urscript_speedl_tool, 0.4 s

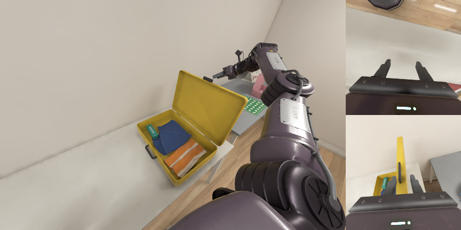R 289 295 741, -60 56 56, 78 26 57, 38. L -412 600 -19, -18 96 19, -73 0 -68, 70. Base. Head -35 40. Camera 806, 0 64 76, 100 0 0

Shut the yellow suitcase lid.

speedl(in_tool([0.001, -0.009, 0.003, 0.00, 0.00, 0.00]), a=5) # right
rq_move(168) # right
speedl(in_tool([-0.001, 0.000, 0.001, 0.00, 0.00, 0.00]), a=5) # left
rq_move(94) # left
set_base([0.000, 0.000, 0.000])
set_head([0.00, 0.00])
